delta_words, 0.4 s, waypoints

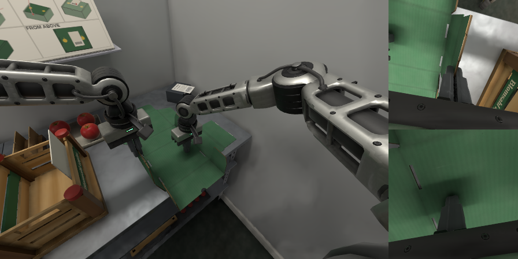R -32 486 378, -6 100 -4, -78 -7 -62, 0. L -169 351 264, -1 100 -1, -78 -2 -62, 2. Base. Head -11 45. Camera 501, 0 70 71, 100 0 0

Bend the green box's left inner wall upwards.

R down 5 near 1 cw 1 L right 1 up 29 away 2 tipaway 1 tipright 1 open 38 B500500500
